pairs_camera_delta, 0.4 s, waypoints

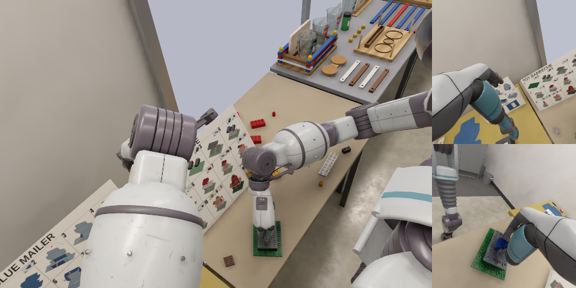R 167 289 1062, 13 68 72, -13 73 -67, 13, tips 22 34 153, 23 80 155, 9 54 83. L -125 76 694, 12 66 74, 76 42 -50, 119, tips 22 14 152, 30 -130 154, 6 -130 154. Base. Camera 1052, -12 -66 -74

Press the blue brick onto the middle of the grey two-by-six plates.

R: position x=-1 y=-3 z=-2 rotation rx=+0.3 ry=+1.3 rz=+1.5 grip=-13 thumb thumb_x=+1 thumb_y=+11 thumb_z=-3 index index_x=+2 index_y=-12 index_z=-3 middle middle_x=+0 middle_y=+1 middle_z=-3 | L: position x=+0 y=+0 z=+0 | base forward=+0 left=+0 turn_left=+0.0
